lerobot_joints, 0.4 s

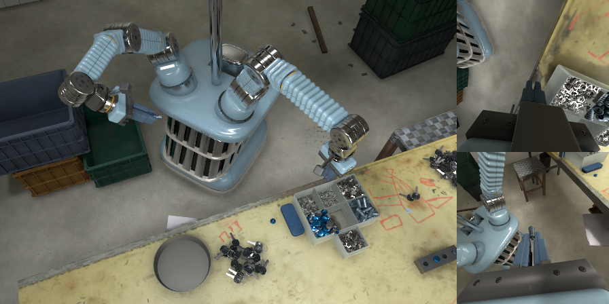R joints -32 45 -11 42 38 111 86, 471 85 127, -48 57 -67, 76 65 1, 11. L joints -14 23 -91 71 17 88 82, 314 615 31, -1 1 -100, 45 89 1, 5. Torso joints 251. Camera 942 622 1028, -46 -26 -85, -51 86 1
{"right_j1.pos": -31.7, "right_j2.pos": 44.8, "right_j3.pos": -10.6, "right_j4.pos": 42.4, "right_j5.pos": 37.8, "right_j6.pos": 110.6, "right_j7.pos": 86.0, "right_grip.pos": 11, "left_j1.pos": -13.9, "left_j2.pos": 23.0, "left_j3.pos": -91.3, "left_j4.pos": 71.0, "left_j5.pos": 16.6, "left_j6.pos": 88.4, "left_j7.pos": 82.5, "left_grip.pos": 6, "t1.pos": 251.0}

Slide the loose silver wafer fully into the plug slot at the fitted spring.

{"right_j1.pos": -31.7, "right_j2.pos": 44.8, "right_j3.pos": -10.6, "right_j4.pos": 42.4, "right_j5.pos": 37.8, "right_j6.pos": 110.6, "right_j7.pos": 86.0, "right_grip.pos": 9, "left_j1.pos": -22.1, "left_j2.pos": 21.0, "left_j3.pos": -95.9, "left_j4.pos": 71.5, "left_j5.pos": 14.5, "left_j6.pos": 90.8, "left_j7.pos": 83.6, "left_grip.pos": 7, "t1.pos": 251.0}
